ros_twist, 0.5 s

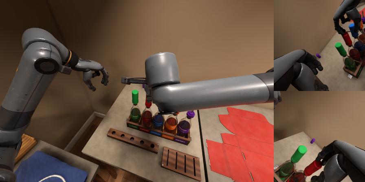R 469 2 287, 6 1 -100, 100 0 6, 38, tips 16 20 123, 26 74 125, 6 74 125, -13 41 63. L 474 223 317, 4 -2 -100, -83 56 -5, 37, tips 17 -20 124, 26 -73 125, 6 -73 125, -13 -40 66. Base. Head 8 41. Camera 133 11 602, 75 10 -66, 13 -99 0

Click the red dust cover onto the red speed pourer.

right_twist: {linear: {x: -0.003, y: 0.000, z: -0.050}, angular: {x: 0.00, y: 0.00, z: 0.00}}
right_gripper: {position: 0.037}
right_thumb: {thumb_x: 0.000, thumb_y: 0.000, thumb_z: 0.000}
right_index: {index_x: 0.001, index_y: 0.000, index_z: -0.002}
right_middle: {middle_x: 0.000, middle_y: 0.000, middle_z: 0.000}
right_ring: {ring_x: 0.000, ring_y: -0.002, ring_z: 0.002}
left_twist: {linear: {x: 0.000, y: 0.000, z: 0.000}, angular: {x: 0.00, y: 0.00, z: 0.00}}
left_gripper: {position: 0.037}
left_thumb: {thumb_x: 0.000, thumb_y: 0.000, thumb_z: 0.000}
left_index: {index_x: 0.000, index_y: 0.000, index_z: 0.000}
left_middle: {middle_x: 0.000, middle_y: 0.000, middle_z: 0.000}
left_ring: {ring_x: 0.000, ring_y: 0.000, ring_z: 0.000}
cmd_vel: {linear: {x: 0.000, y: 0.000}, angular: {z: 0.000}}
head: {pan: 0.00, tilt: 0.00}
